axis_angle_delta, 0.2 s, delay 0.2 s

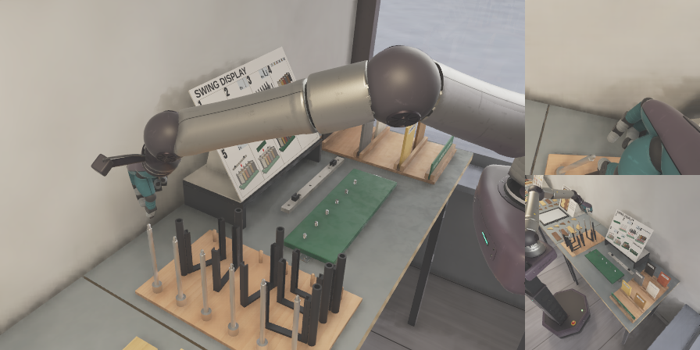R 766 71 223, 3 -3 -100, 69 -72 4, 12, tips 15 28 124, 15 66 125, 6 44 75, -10 40 67, -21 39 60. Base. Camera 393 773 773, 17 -83 -53, -98 -21 1

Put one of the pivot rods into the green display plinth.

position: -0.1 -0.1 -0.3; rotation: 0.24 -0.97 -0.01 0.1; gripper: 1.2; thumb: 0.0 0.0 0.0; index: 0.0 0.0 0.0; middle: 0.0 0.0 -0.1; little: 0.0 0.0 0.0
base: 0.0 0.0 0.0
